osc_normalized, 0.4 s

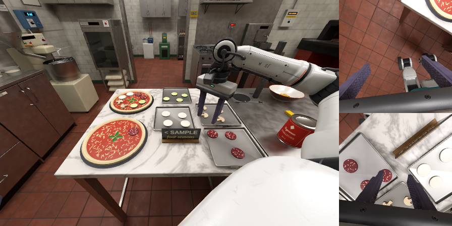R 356 -420 121, 1 0 -100, 99 11 1, 59. L 369 213 211, 0 0 -100, 0 -100 0, 128. Base. Head -37 38. Camera 139 -53 448, 63 -48 -61, -61 -80 0

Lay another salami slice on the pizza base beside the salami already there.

[-0.370, -0.451, -0.109, 0.011, 0.006, 0.164, 0.07, 0.000, 0.000, 0.000, 0.000, 0.000, 0.000, -1.00, 0.000, 0.000, 0.000, 0.000, 0.000]
